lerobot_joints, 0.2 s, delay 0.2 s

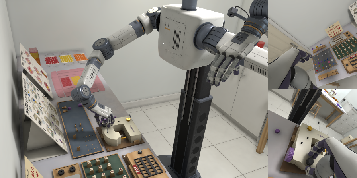R joints 63 13 -91 56 107 -84 -116, 483 -45 68, -1 0 -100, -90 44 1, 27, tips 15 26 124, 23 68 125, 6 68 125, -10 41 66, -21 39 59. L joints -49 74 100 122 96 -102 17, 320 474 534, 0 0 -100, -100 0 0, 96, tips 15 12 123, 21 -106 124, 4 -106 125, -13 -107 122, -28 -104 102. Torso joints 836. Base. Camera 939 921 859, -48 -74 -48, -85 53 4
{"right_j1.pos": 62.5, "right_j2.pos": 13.1, "right_j3.pos": -91.3, "right_j4.pos": 56.0, "right_j5.pos": 107.0, "right_j6.pos": -83.6, "right_j7.pos": -116.1, "right_grip.pos": 28, "right_thumb_x.pos": 15.1, "right_thumb_y.pos": 25.9, "right_thumb_z.pos": 124.0, "right_index_x.pos": 23.4, "right_index_y.pos": 67.7, "right_index_z.pos": 124.8, "right_middle_x.pos": 6.3, "right_middle_y.pos": 67.7, "right_middle_z.pos": 124.9, "right_ring_x.pos": -9.9, "right_ring_y.pos": 40.7, "right_ring_z.pos": 65.8, "right_little_x.pos": -21.1, "right_little_y.pos": 38.6, "right_little_z.pos": 59.4, "left_j1.pos": -49.3, "left_j2.pos": 74.3, "left_j3.pos": 99.8, "left_j4.pos": 121.7, "left_j5.pos": 96.1, "left_j6.pos": -101.9, "left_j7.pos": 16.6, "left_grip.pos": 100, "left_thumb_x.pos": 15.0, "left_thumb_y.pos": 12.0, "left_thumb_z.pos": 123.1, "left_index_x.pos": 21.1, "left_index_y.pos": -105.7, "left_index_z.pos": 124.2, "left_middle_x.pos": 4.0, "left_middle_y.pos": -106.2, "left_middle_z.pos": 125.3, "left_ring_x.pos": -12.6, "left_ring_y.pos": -106.9, "left_ring_z.pos": 121.5, "left_little_x.pos": -28.2, "left_little_y.pos": -104.4, "left_little_z.pos": 102.2, "t1.pos": 836.2, "forward.pos": 0.0, "left.pos": 0.0, "turn_left.pos": 0.0}

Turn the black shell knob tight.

{"right_j1.pos": 62.8, "right_j2.pos": 12.7, "right_j3.pos": -92.0, "right_j4.pos": 55.8, "right_j5.pos": 106.7, "right_j6.pos": -83.8, "right_j7.pos": -116.7, "right_grip.pos": 28, "right_thumb_x.pos": 14.8, "right_thumb_y.pos": 25.7, "right_thumb_z.pos": 124.0, "right_index_x.pos": 23.4, "right_index_y.pos": 68.3, "right_index_z.pos": 124.8, "right_middle_x.pos": 6.1, "right_middle_y.pos": 68.1, "right_middle_z.pos": 125.1, "right_ring_x.pos": -9.9, "right_ring_y.pos": 40.7, "right_ring_z.pos": 65.5, "right_little_x.pos": -20.8, "right_little_y.pos": 38.7, "right_little_z.pos": 59.4, "left_j1.pos": -49.3, "left_j2.pos": 74.3, "left_j3.pos": 99.7, "left_j4.pos": 121.5, "left_j5.pos": 96.1, "left_j6.pos": -101.8, "left_j7.pos": 16.4, "left_grip.pos": 100, "left_thumb_x.pos": 15.0, "left_thumb_y.pos": 12.0, "left_thumb_z.pos": 123.1, "left_index_x.pos": 21.1, "left_index_y.pos": -105.7, "left_index_z.pos": 124.2, "left_middle_x.pos": 4.0, "left_middle_y.pos": -106.2, "left_middle_z.pos": 125.3, "left_ring_x.pos": -12.6, "left_ring_y.pos": -106.9, "left_ring_z.pos": 121.5, "left_little_x.pos": -28.2, "left_little_y.pos": -104.4, "left_little_z.pos": 102.2, "t1.pos": 836.1, "forward.pos": 0.0, "left.pos": 0.1, "turn_left.pos": 0.0}
